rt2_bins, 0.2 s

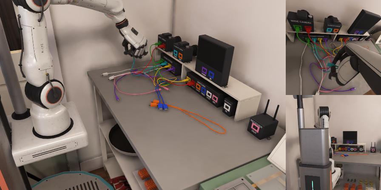R 538 217 1004, -6 28 -96, 78 -59 -22, 0, tips 24 52 154, 26 81 157, 9 64 89, -14 61 79, -31 60 72. Base. Camera 55 -946 1504, 36 78 -51, 91 -42 -1

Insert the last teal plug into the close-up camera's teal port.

0 147 124 129 126 114 89 255 128 128 128 128 128 128 128 128 128 128 128 128 128 128 128 128 128 128
